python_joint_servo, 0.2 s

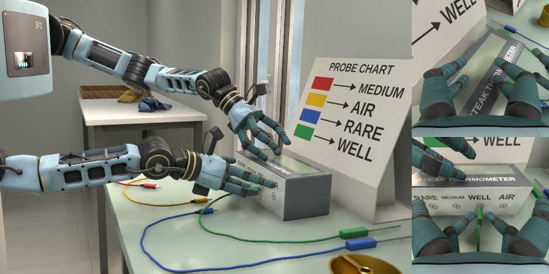R joints 17 15 -22 86 32 -24 78, 653 -114 60, 86 40 -31, 43 -91 0, 112, tips 19 -92 115, 19 92 115, -19 17 131, -19 -17 131. L joints 65 9 -70 59 -136 41 -68, 703 -39 117, 67 -41 -62, -52 -85 0, 46, tips 19 31 131, 19 -31 131, -19 -31 131, -19 32 131. Torso joints 741. Base. Camera 625 -939 326, -8 98 -20, 100 9 1
right.servo_j([0.293, 0.268, -0.385, 1.500, 0.554, -0.427, 1.358])
right.gripper.move(0.112)
right.move_thumb(0.019, -0.092, 0.115)
right.move_index(0.019, 0.092, 0.115)
right.move_middle(-0.019, 0.017, 0.131)
right.move_ring(-0.019, -0.017, 0.131)
left.servo_j([1.141, 0.153, -1.213, 1.027, -2.377, 0.708, -1.192])
left.gripper.move(0.046)
left.move_thumb(0.019, 0.031, 0.131)
left.move_index(0.019, -0.031, 0.131)
left.move_middle(-0.019, -0.031, 0.131)
left.move_ring(-0.019, 0.032, 0.131)
torso.move(0.741)
base.move(0.000, 0.000, 0.000)

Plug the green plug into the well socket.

right.servo_j([0.260, 0.285, -0.383, 1.526, 0.568, -0.397, 1.352])
right.move_index(0.019, 0.091, 0.115)
right.move_ring(-0.019, -0.017, 0.130)
left.servo_j([1.135, 0.145, -1.219, 1.005, -2.366, 0.699, -1.208])
left.move_middle(-0.019, -0.038, 0.132)
left.move_ring(-0.019, 0.043, 0.132)
